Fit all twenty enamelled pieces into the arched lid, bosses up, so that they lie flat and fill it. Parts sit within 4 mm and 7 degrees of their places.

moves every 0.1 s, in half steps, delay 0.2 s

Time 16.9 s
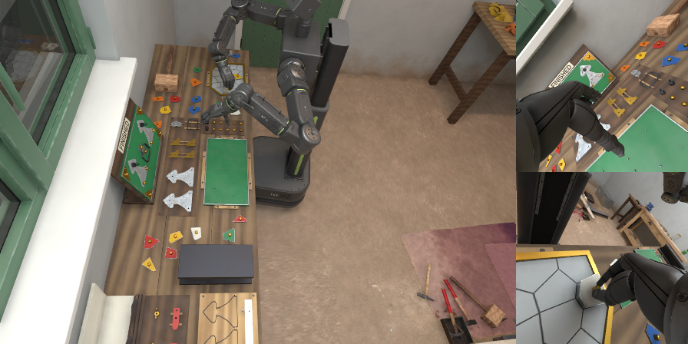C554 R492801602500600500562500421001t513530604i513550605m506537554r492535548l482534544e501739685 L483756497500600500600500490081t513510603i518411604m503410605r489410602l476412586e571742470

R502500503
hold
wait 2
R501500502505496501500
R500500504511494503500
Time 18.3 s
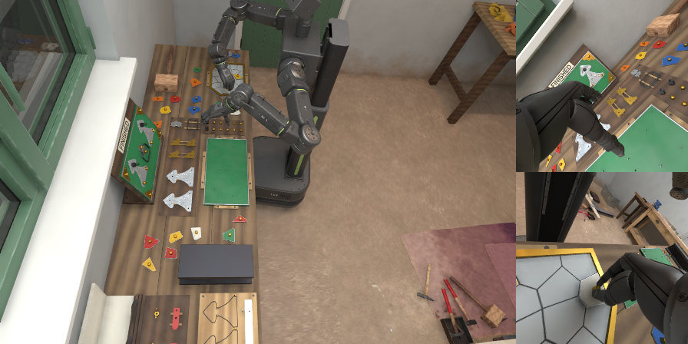C554 R492803602500600505564504423001t513530604i513550605m506537554r492535548l482534544e500738683 L483756497500600500600500490081t513510603i518411604m503410605r489410602l476412586e571742470

hold
hold
R501494502
R501490502
R501486502
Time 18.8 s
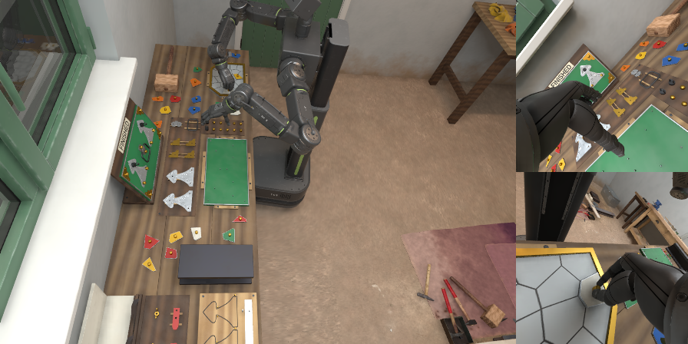C554 R492803602500600505564504423001t513530604i513550605m506537554r492535548l482534544e500739683 L483756497500600500600500490081t513510603i518411604m503410605r489410602l476412586e571742470

R503484501
hold
hold
hold
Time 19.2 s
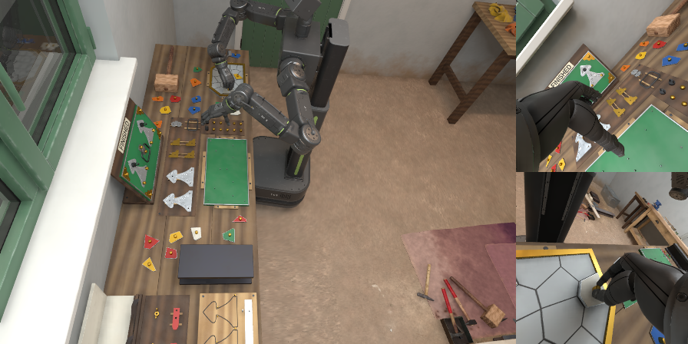C554 R492801602500600505564504423001t513530604i513550605m506537554r492535548l482534544e500738683 L483756497500600500600500490081t513510603i518411604m503410605r489410602l476412586e571742470

hold
R502502503489500502500e506508510
R502506503480500503500
R502510503479500504500
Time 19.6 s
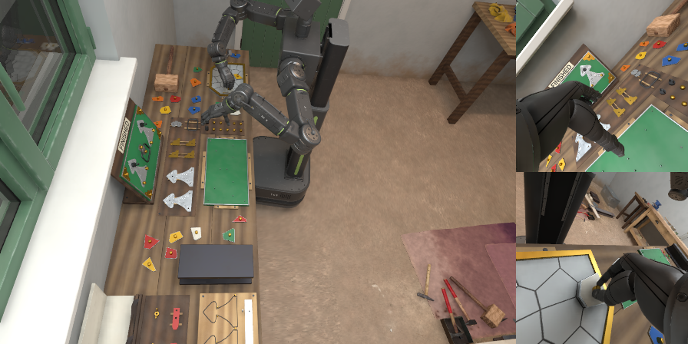C554 R492801602499600504564504423001t513530604i513550605m506537554r492535548l482534544e500738683 L483756497500600500600500490081t513510603i518411604m503410605r489410602l476412586e571742470

R502510503485500502500
R502508503
R501508502
R502508499
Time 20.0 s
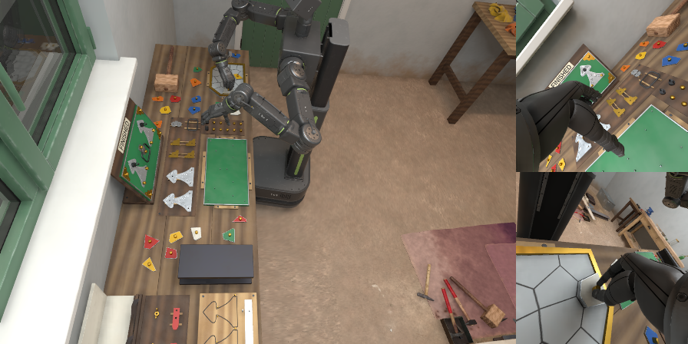C554 R492803602498600495564497423001t513530604i513550605m506537554r492535548l482534544e502741686 L483756497500600500600500490081t513510603i518411604m503410605r489410602l476412586e571741470

hold
hold
R503502501
hold
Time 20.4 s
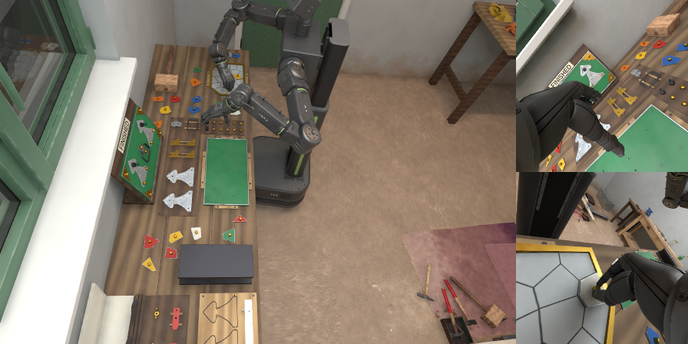C554 R492804602498600495564497423001t513530604i513549605m506537554r492535548l482534544e502741686 L483756497500600500600500490081t513510603i518411604m503410605r489410602l476412586e571741470

R503500501
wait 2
R503502501501500497500t500503499i501496499
R502504499499498494500t500501500i500501500
Rt500499500
Rt500499500i499502500
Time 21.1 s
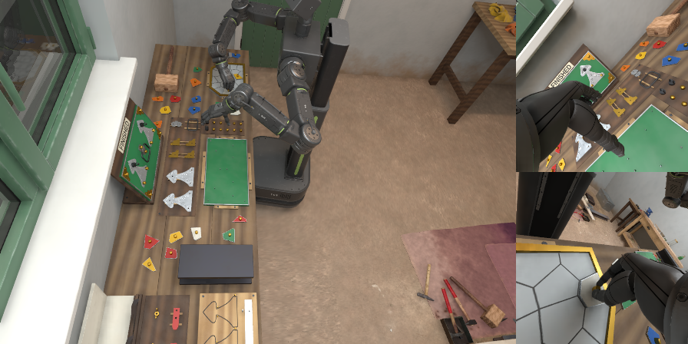C554 R492804601500600495564496423002t513529605i513550605m506537554r492535548l482534544e502742686 L483756497500600500600500490081t513510603i518411604m503410605r489410602l476412586e571741470

R501500502t500498500i499503500
R501498502t500497500i499503500
R501486502501500502500t500495500i500504500
R500472496504502502500e493478492
